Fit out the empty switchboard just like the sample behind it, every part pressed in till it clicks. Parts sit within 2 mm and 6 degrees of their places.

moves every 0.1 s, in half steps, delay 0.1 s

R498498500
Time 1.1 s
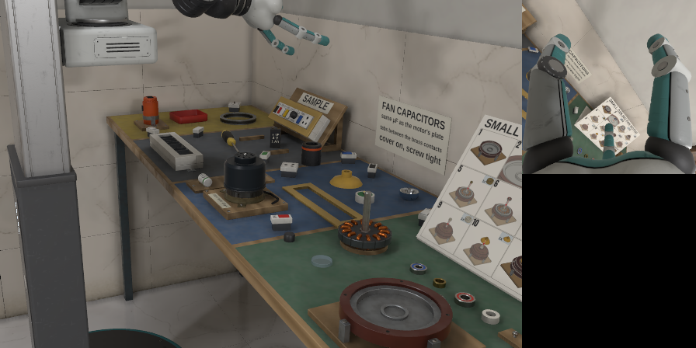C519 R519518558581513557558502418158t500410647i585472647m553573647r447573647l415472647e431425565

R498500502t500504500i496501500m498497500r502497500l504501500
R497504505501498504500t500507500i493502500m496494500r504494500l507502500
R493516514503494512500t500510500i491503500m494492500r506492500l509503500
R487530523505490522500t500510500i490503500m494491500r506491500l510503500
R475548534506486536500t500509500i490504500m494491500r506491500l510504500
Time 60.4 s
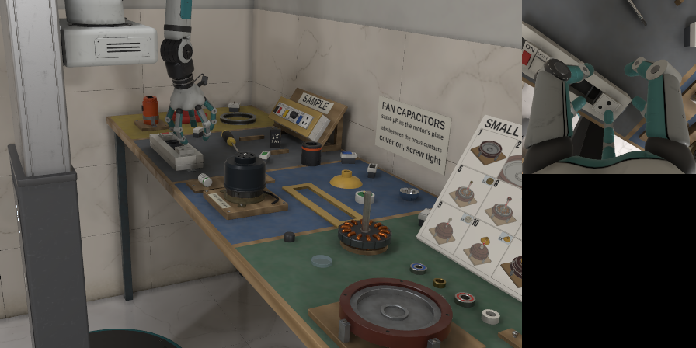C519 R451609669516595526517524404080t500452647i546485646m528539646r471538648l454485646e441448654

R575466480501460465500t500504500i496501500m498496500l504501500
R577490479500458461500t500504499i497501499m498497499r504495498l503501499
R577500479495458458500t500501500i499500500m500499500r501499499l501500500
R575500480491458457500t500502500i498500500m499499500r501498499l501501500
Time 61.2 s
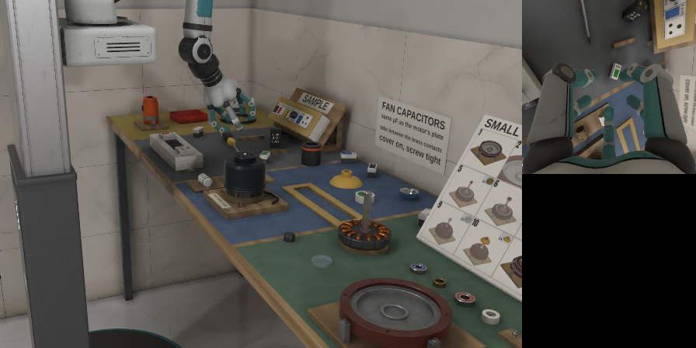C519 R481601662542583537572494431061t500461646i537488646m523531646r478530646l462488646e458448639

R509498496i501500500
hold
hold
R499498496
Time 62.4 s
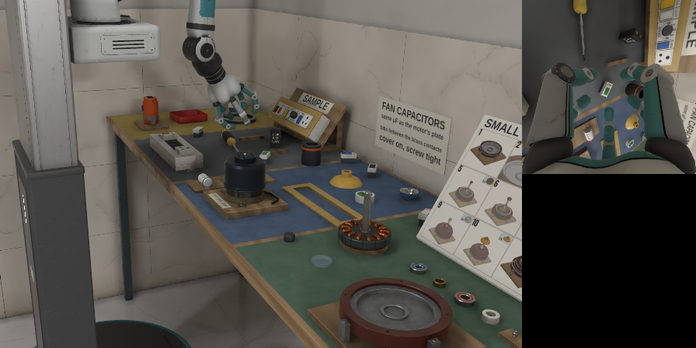C519 R483601679545581538579484441066t500459647i539488647m524533647r476533647l461488647e457448653

B521550521
B523554523
B524558524
B525561526
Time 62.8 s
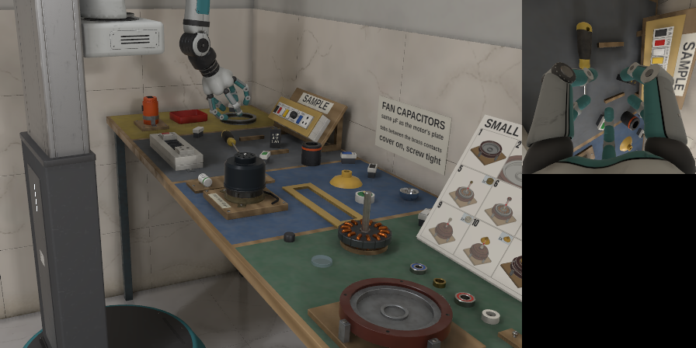C519 R475601709542581541583484447066t500459647i539488647m524533647r476533647l461488647e451448681

B525563527
B526564527
B526564526
B526563526
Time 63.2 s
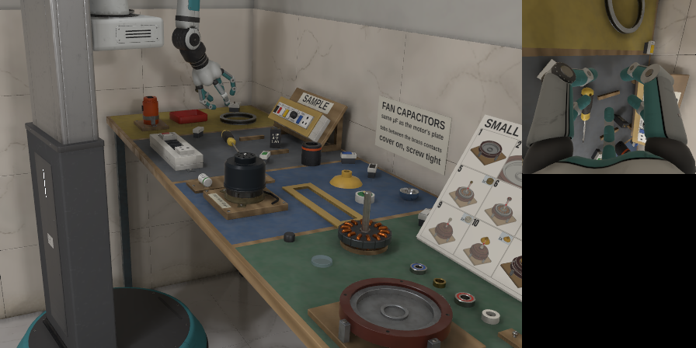C519 R462601746539581544587484454066t500459647i539488647m524533647r476533647l461488647e441448715

B525561526
B524558525
B523555523
B521550521
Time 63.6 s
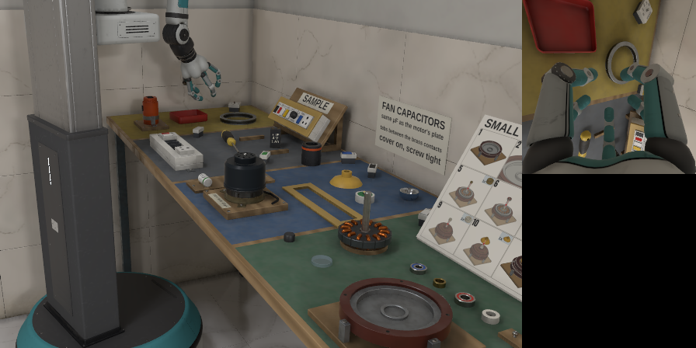C519 R448601780535581547591484461066t500459647i539487647m524533647r476533647l461488647e428448748

B519545519
B517540517
B514534515
B511526512
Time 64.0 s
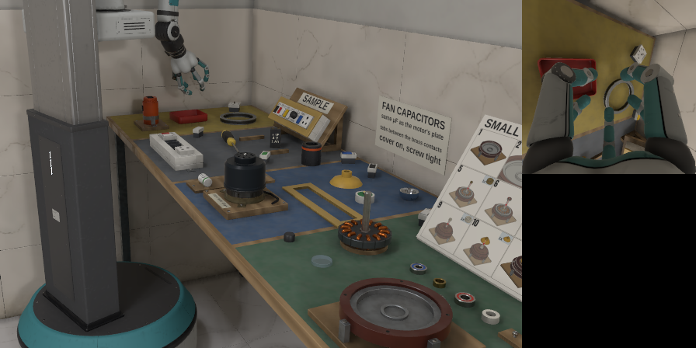C519 R435601804532581549593484466066t500459647i539487647m524533647r476533647l461488647e417448772

B508519508
B505512505
hold
hold
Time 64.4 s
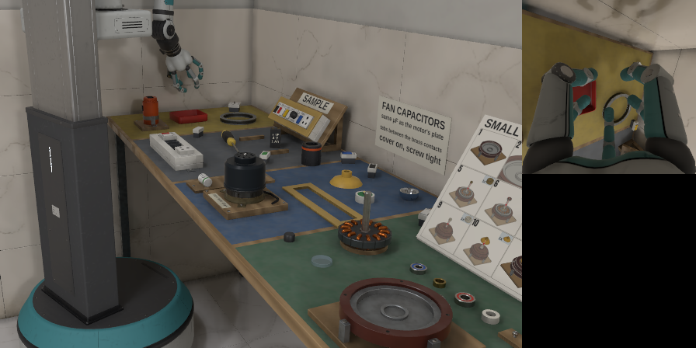C519 R430601813531581549593484468066t500459647i539487647m524533647r476533647l461488647e412448783

hold
hold
hold
R502498502503498495500
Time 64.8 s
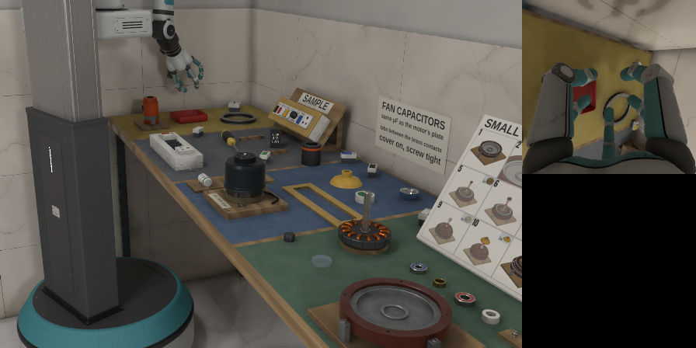C519 R430601813531581550593484468066t500459647i539487647m524533647r476533647l461488647e411448783

R509498502504492491500
R521500510499482484500
R533500521489470478500
R544498532481460469500
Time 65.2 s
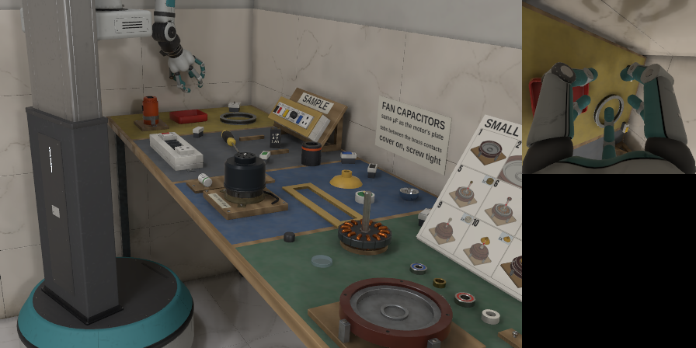C519 R432601815533578552594477475066t500459647i539487647m524533647r476533647l461488647e413450783

R553496538478452464500
R556498541476450462500
R558498543474448463500
R558498541474446463500
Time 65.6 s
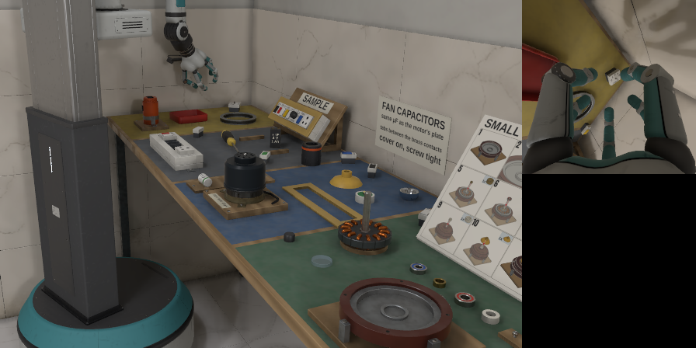C519 R445601825536578551584450518066t500459647i539488647m524533647r476533647l461488647e415451782

R556498541474446463500
R556500541474446463500
R556502541474446463500
R556512541472448463500
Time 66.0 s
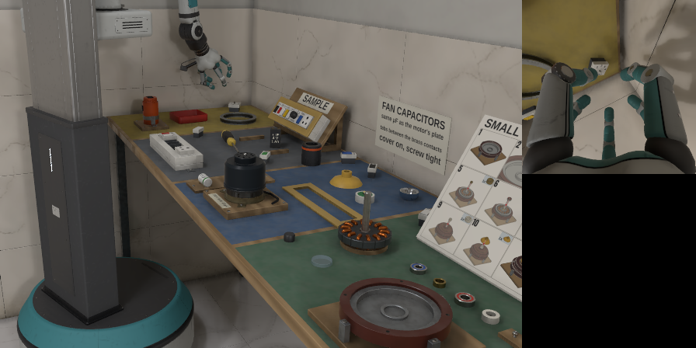C519 R458601834537578550551438559066t500459647i539488647m524533647r476533647l461488647e419453782

R554524540472448465500
R548528535475454471500
R538528527479464478500
R524520515480476492500
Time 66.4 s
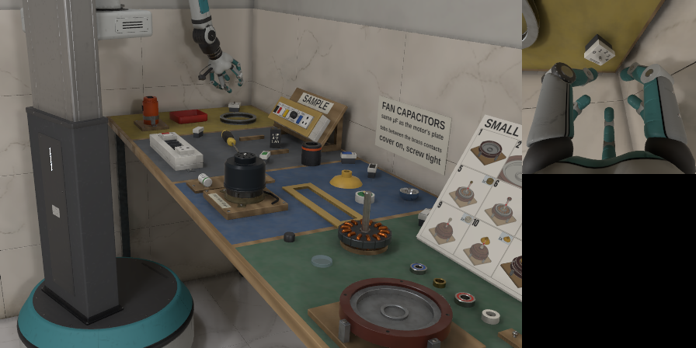C519 R469607843538579548510445583066t500459647i539488647m524533647r476533647l461488647e423461785

R512508508480488504500
R504500501487496507500
hold
hold
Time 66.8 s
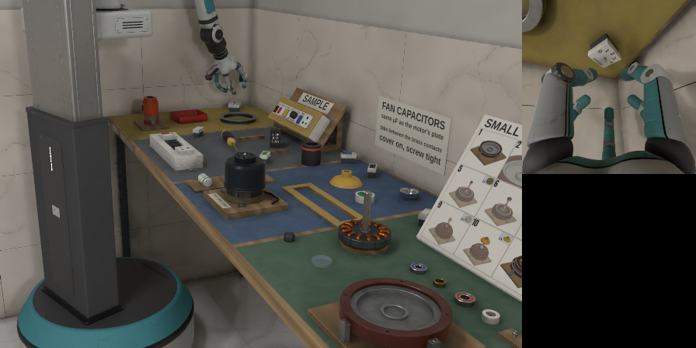C519 R472610845533585542503455589066t500459647i539488647m524533647r476533647l461488647e425464786

hold
hold
hold
R501498496
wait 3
R500500498495500503500
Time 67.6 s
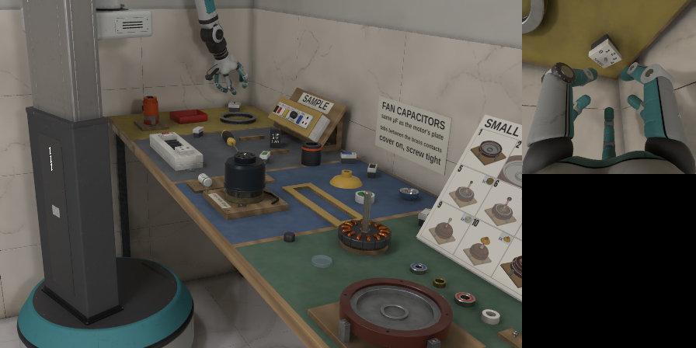C519 R472610845533585542503455589066t500459647i539488647m524533647r476533647l461488647e425463785

R500504498486500509500
R504514501474500522500
R504524501462500531500
R506528501456498534500
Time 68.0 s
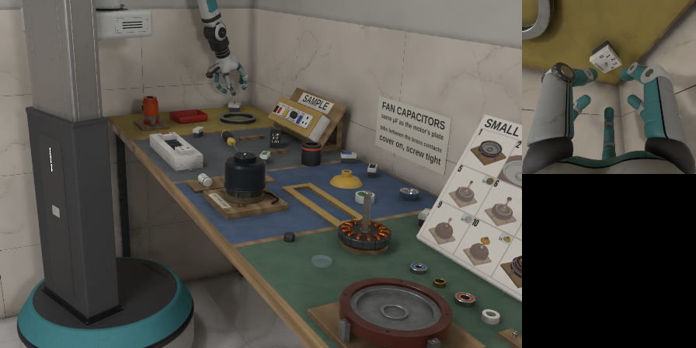C519 R472612845525591532507466594066t500459647i539488647m524533647r476533647l461488647e425465786

R506532501458498534500
R502528500469500525500
R499520496483500514500
R499508496493500506500
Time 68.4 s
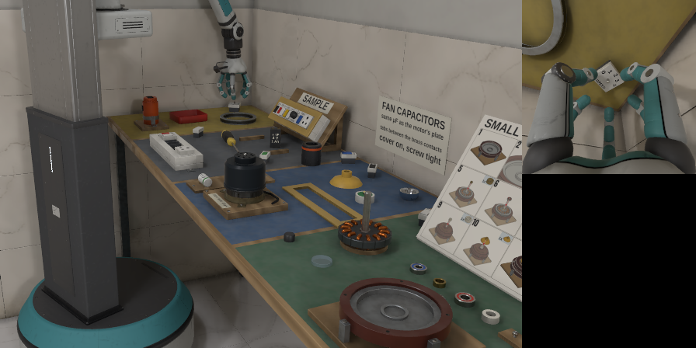C519 R472619845503600503510497599066t500459647i539488647m524533647r476533647l461488647e428479790

hold
R499500496
hold
hold
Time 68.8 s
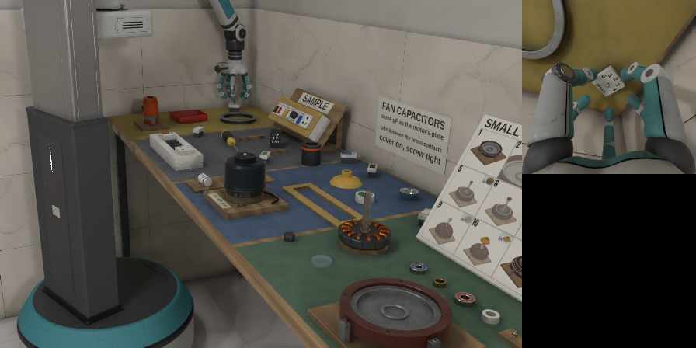C519 R472620844500600500510500599066t500459647i539488647m524533647r476533647l461488647e429482791

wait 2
R500500498
R500508498
R500514498
R500518498
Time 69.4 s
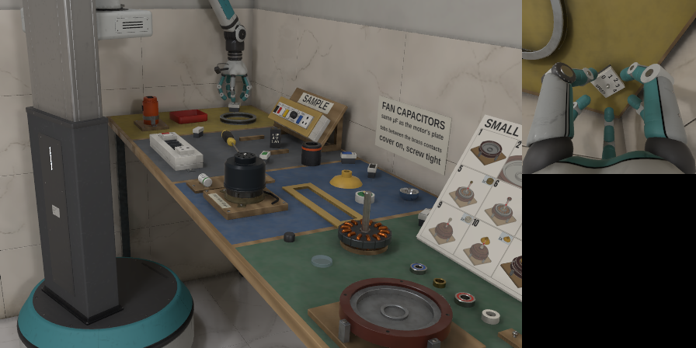C519 R472621844500600500510500599066t500459647i539488647m524533647r476533647l461488647e429483791

R500518498
R499518496
R500516498
R500510498
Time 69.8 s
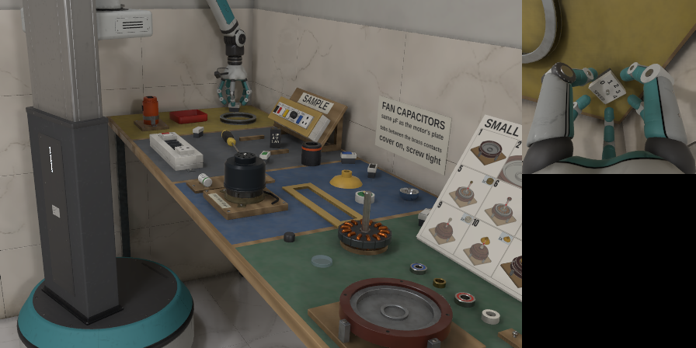C519 R472626844500600500510500599066t500459647i539488647m524533647r476533647l461488647e430486792

R500504498
hold
hold
Rt500502500i498500500m498498500r501498500l502501500
Rt500505500i495501500m496496500r503496500l505502500
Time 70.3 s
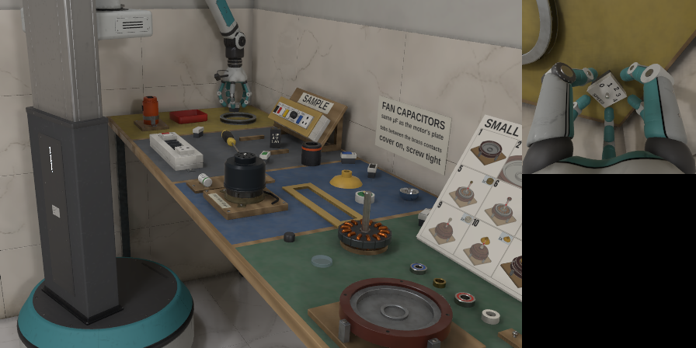C519 R472628845500600500510500599066t500459647i539488647m524533647r476533647l461488647e430488792

Rt500505500m496496500l505502500
Rt500505500i495502500m497495500r503496500l505501500
Rt500505500i495502500m497495500r503496500l506501500
Rt500505500i495502500m497495500r503496500l505501500
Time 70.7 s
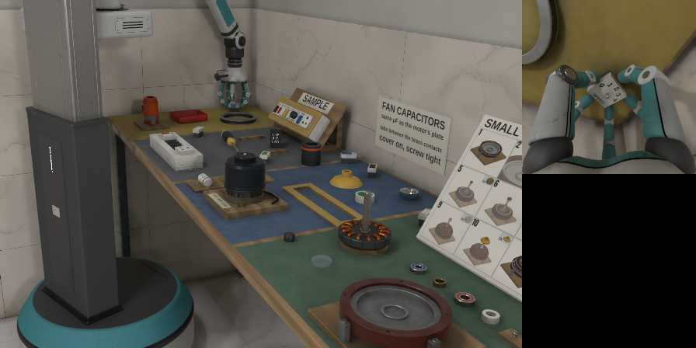C519 R472628845500600500510500599055t500465647i534489647m520528647r479529647l466489647e430488792

Rt500505500i495502500m496495500r503496500l505502500
Rt500501500i495502500m499499500r503495500l505502500
Rt500500499i495502500r500499499l501501499
Rt500504499i498501499m497496498r502497499l503501499
Rt500508497i494502497m494491496r504494497l507502497
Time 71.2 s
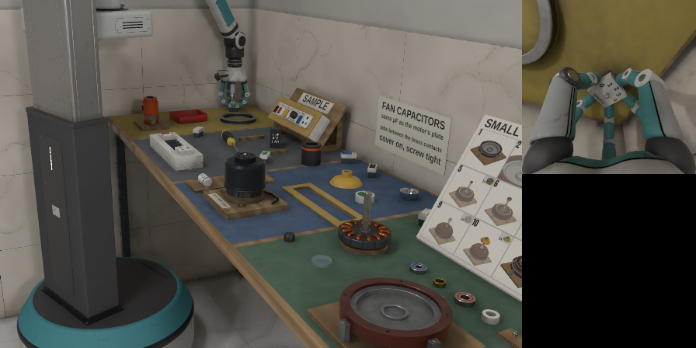C519 R472628845500600500510500599050t500466647i529491647m519527648r481526647l470490647e430488792

Rt500511496i490503495m492488494r507489495l512504495
R501494496t500511496i488503495m491487494r508488494l514504494
R502480491505502497500m492487494
R507460484510504492500m493488495r507489495
R517432466519510486500
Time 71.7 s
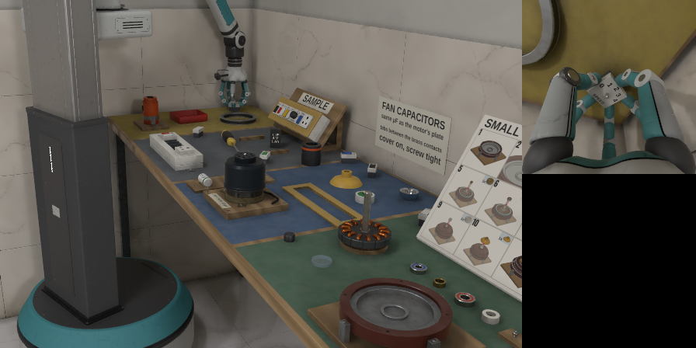C519 R472626844501600501511499599046t500468647i528491646m517525647r483525646l471491646e430486791

R528410449524516480500
R538414422529524475500
R547436396535534472500
R553462374536540470500
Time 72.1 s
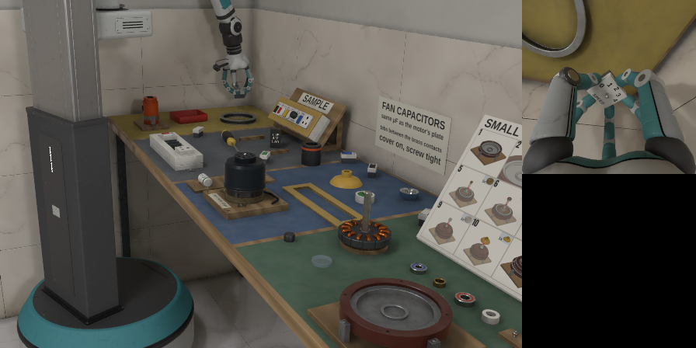C519 R479609834517597518521478595046t500468647i528491646m517525647r483525646l472491646e429463781

R552486360534542470500m494488495r505489496
R548498353528544478500
R538500353521544485500
R528500355517544492500
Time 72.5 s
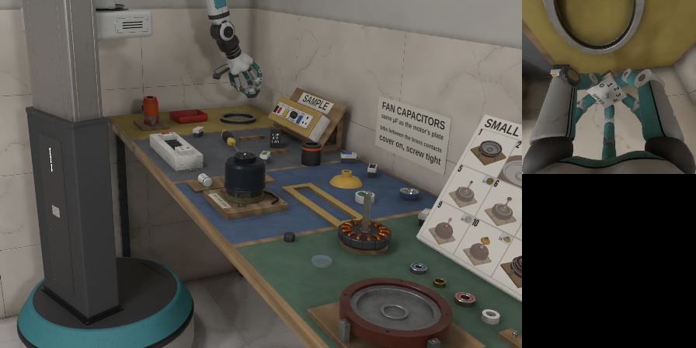C519 R490604805544584531542450576046t500468647i528491646m517525647r483525646l472491646e436455766

R518500357512546497500
R511500361509546502500
R501500363509544504500
R493500364509544502500
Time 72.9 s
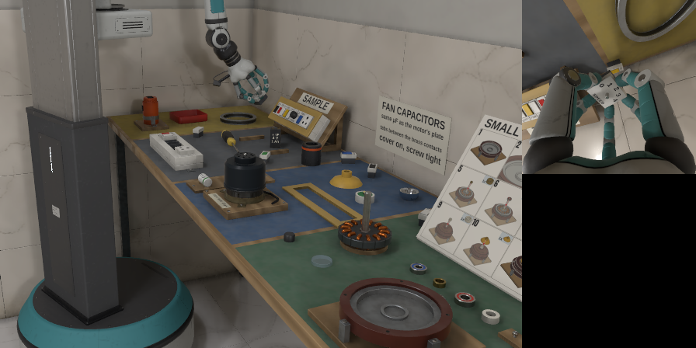C519 R495604773556580523563442552046t500468647i528491646m517525647r483525646l472491646e443454751

R484500368509544502500
R477500372511544502500
R469498376511544502500
R462498381511544502500
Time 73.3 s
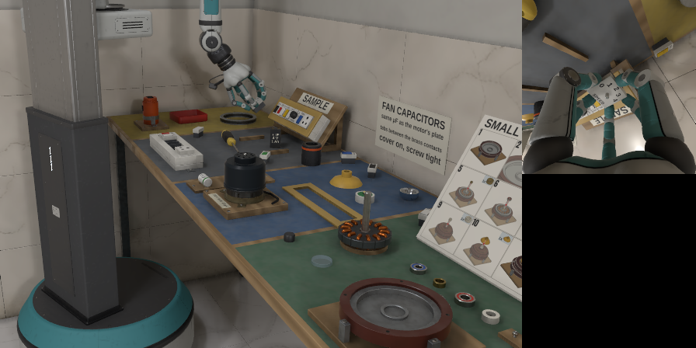C519 R493604743559580510577440523046t500468647i528491646m517525647r483525646l472491646e447453735

R455498387510544500500
R448500392508544500500m495488496r504489496
R443500398508544500500
R439498405510544500500
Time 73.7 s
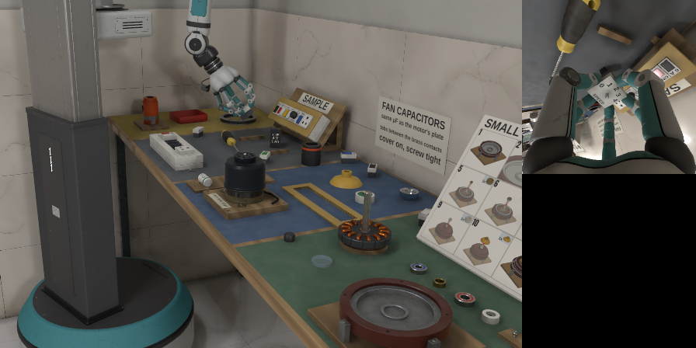C519 R483604717560580497580440492046t500468647i528491646m517525647r483525646l472491646e447452719

R432498410511544502500
R429498415512544508500
R426498422514544517500
R424498430518546525500
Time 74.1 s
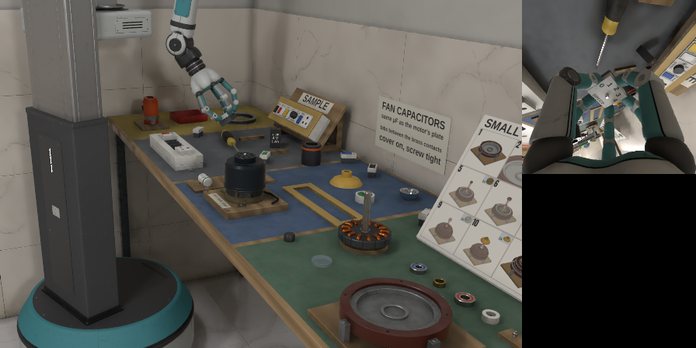C519 R469604697554582485573444460046t500468647i528491646m517524647r482525646l472491646e444451703

R421496437520546528500
R420498443520546528500
R420500450522546526500
R428506460522542528500
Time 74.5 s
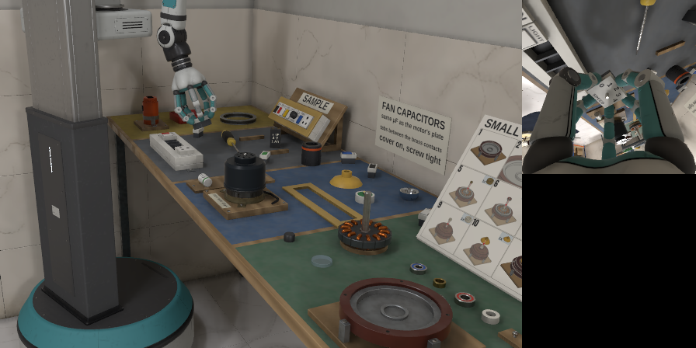C519 R451605682531593483562466430046t500468647i528491646m517524647r482525646l472491646e433444692

R438514470523534530500
R455524481520524528500
R475530487517516523500
R489526494514508515500
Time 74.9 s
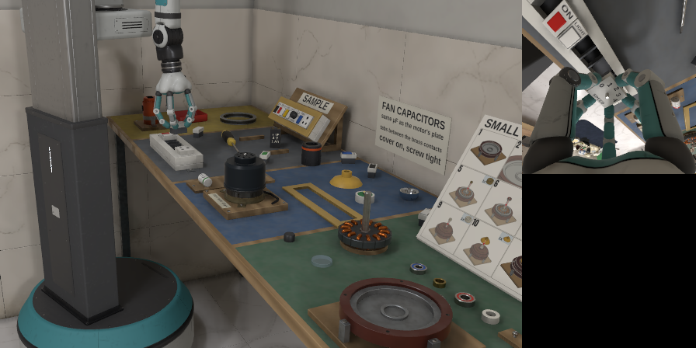C519 R436608675508600494546491411046t500468647i528491646m517524647r482525646l472491646e426444683

R496518499506502509500i488503495m496488495l513503495
R498508502
R498502502500500500500
hold
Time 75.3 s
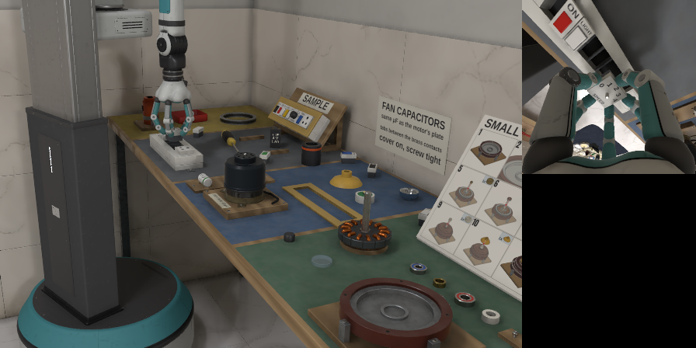C519 R434612674500600500542500409046t500468647i528491646m518524647r482525646l472490646e428448679

hold
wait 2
R501498504
hold
hold
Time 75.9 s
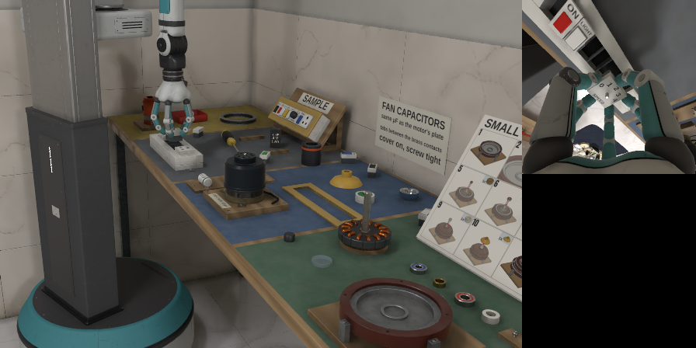C519 R434612674500600500542500409046t500468647i528491646m518524647r483525646l472490646e428448680

hold
R501500504500498500500
R503500505500496500500r503490497
R506504507500496500500
R508510509500494500500
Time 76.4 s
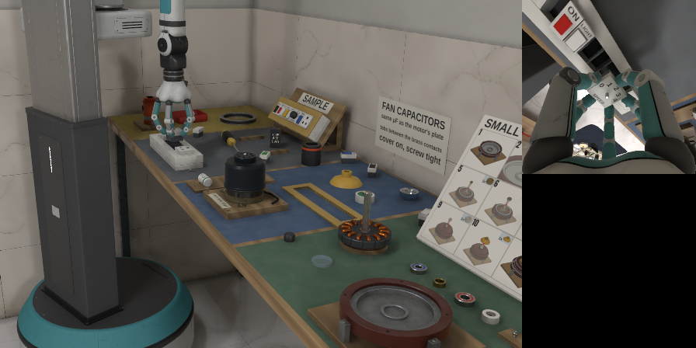C519 R435613675500600500544500410046t500468647i528491646m518524647r482525646l472490646e429448680

R506514507
R501514504
R498510502
R498506500
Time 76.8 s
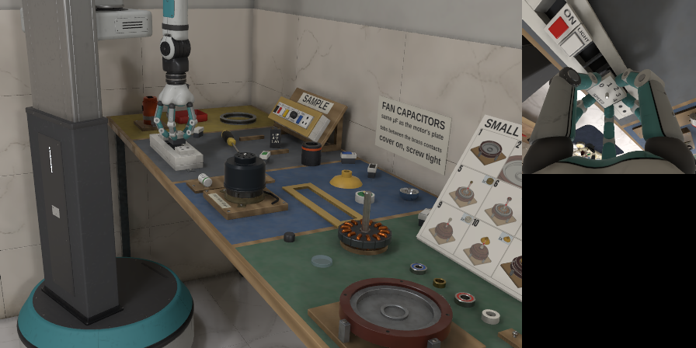C519 R436616676500600500546500411046t500468647i528491646m518524647r482525647l472490647e432451680

R500504500
hold
hold
Rt500512496i487503495m497488496r503489496
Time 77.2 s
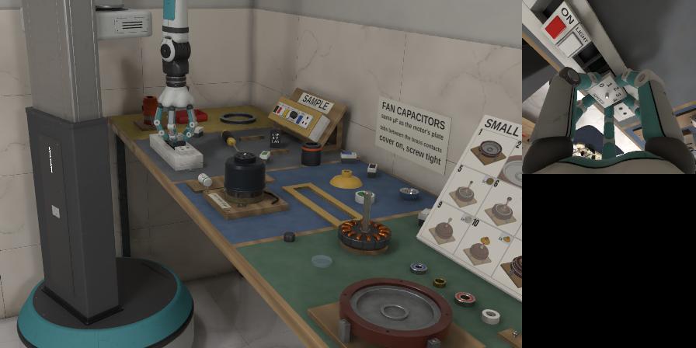C519 R436617676500600500546500411046t500468647i528491646m518524647r482525647l472490647e432453679

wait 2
R498502502
R498506502
R500508500
R500510500
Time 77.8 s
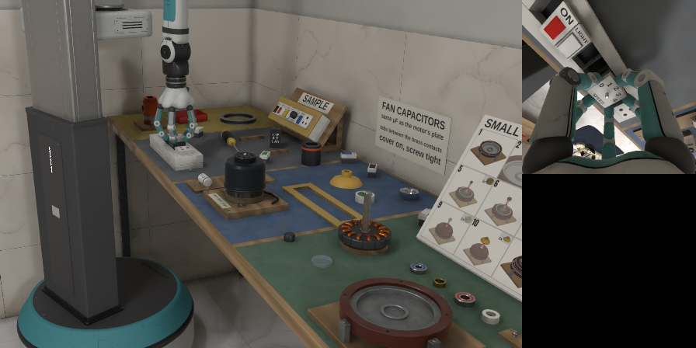C519 R436618676500600500546500411046t500468647i528491646m518524647r482525647l472490647e433453679

R498510502
R498512502
R498512500
R498510500
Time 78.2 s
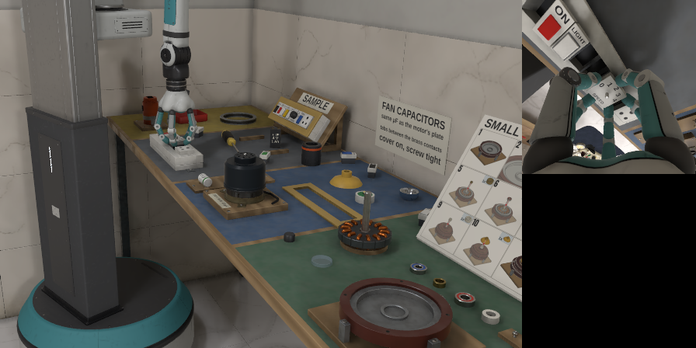C519 R436620676500600500546500411046t500467647i528491646m517524647r482524647l472490647e434456678

hold
Rt500512495i487502494m498488496r503491496
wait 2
R498500502500498500500t500508497i491501497m498492498r502494498l509503497
Rt500502500i498500500m500498500r501498500l502501500
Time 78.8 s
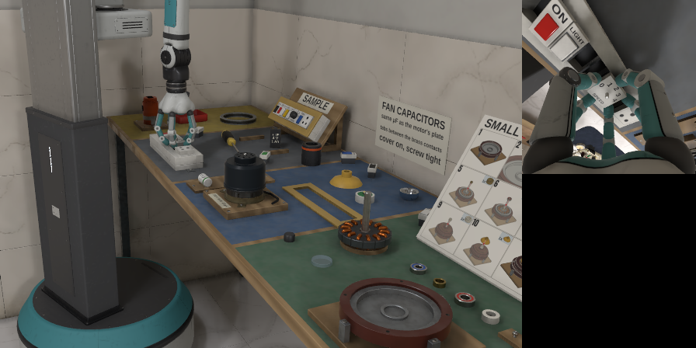C519 R436621676500600500546500411046t500467647i528491646m517524647r482524646l472490647e435457678

Rt500499500i501500500m501500500r500500501l499500500
Rm501500500r499500500
Rt500499499i501499499m501500499r499500499l499500499
R498498500m501500499r499501499l499499499
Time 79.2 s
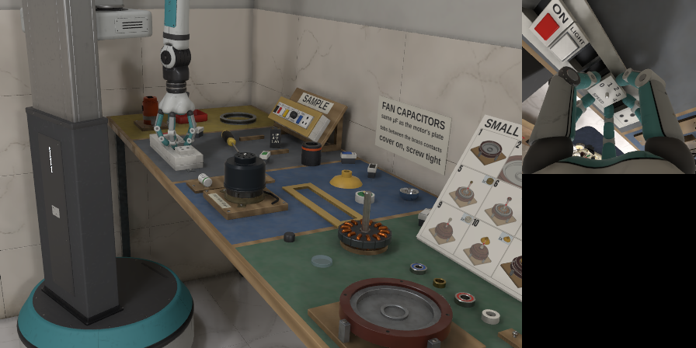C519 R436621676500600500546500411049t500466647i529491647m518526648r481526647l470489647e435457678

R498494500t500496500i503498500m503502500r498503500l497498500
R498490502t500493500i508497500m507507499r495506500l493498500
R500480502500498498500t500491500i511496500m508509499r494508500l490498500
R500472502495496495500t500490500i512496501m507510500r494509500l489497500
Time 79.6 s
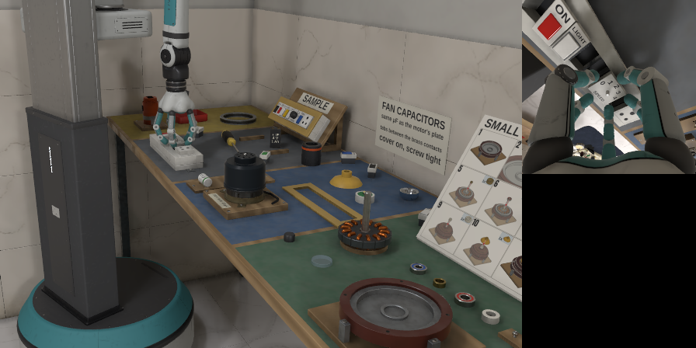C519 R436620676500600500547500412059t500461647i534489646m522529647r478529647l466488647e434456678

R503470497489488488500t500490500i512497500m507509500r493510500l488497500
R509472494484478481500i509497500m505507500r495508500l490497500
R514478491479468478500
R520484488475460481500i503499500r498503500l497499500
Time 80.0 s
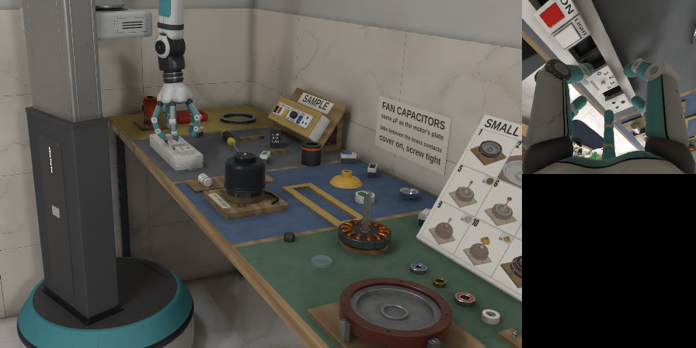C519 R438614675511599491557486419082t500450647i547485647m529540647r471539647l454485647e431450680

R518488488476460485500
R512492491479466490500
R507502494487480495500
R504510499495492497500
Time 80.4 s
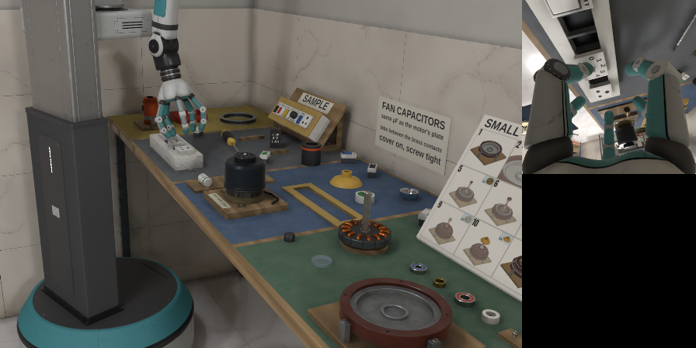C519 R442612672525595481574468441085t500449647i548484647m530541646r470541647l452484647e431450680

R502516502
R498520502
R497522503
R497524503t500498500
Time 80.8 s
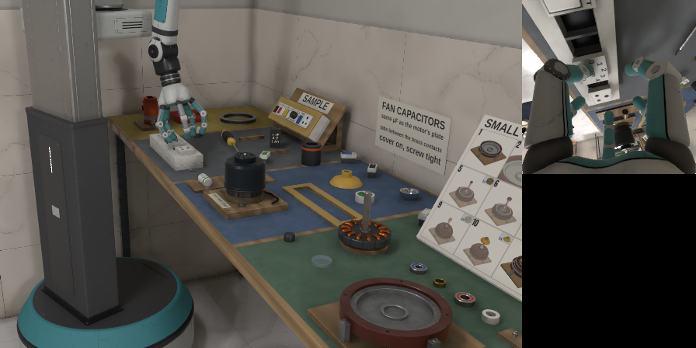C519 R442615672526595481575468442084t500452646i548484647m530541646r470541647l452484647e434454679

R500528500t500495501
R503530497t500490503
R505530495t500486505
R509528492t500482506
